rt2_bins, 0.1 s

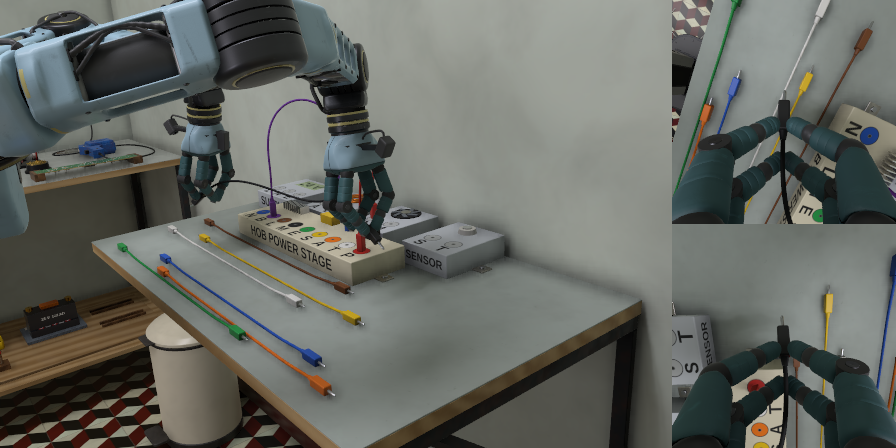R 533 -228 912, 0 -13 -99, -100 2 0, 4, tips 18 -10 129, 19 11 130, -19 5 128, -19 -4 128. L 450 123 911, -3 13 -99, 92 40 2, 4, tips 19 9 129, 19 -11 130, -19 -5 128, -19 5 128. Base. Camera -4 -941 1199, 54 78 -30, 81 -58 -7

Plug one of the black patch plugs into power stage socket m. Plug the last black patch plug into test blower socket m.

0 135 128 130 138 128 126 255 128 128 128 128 128 128 128 128 128 128 128 128 131 122 130 121 124 140 255 128 128 128 128 128 128 128 128 128 128 128 128 128 128 128
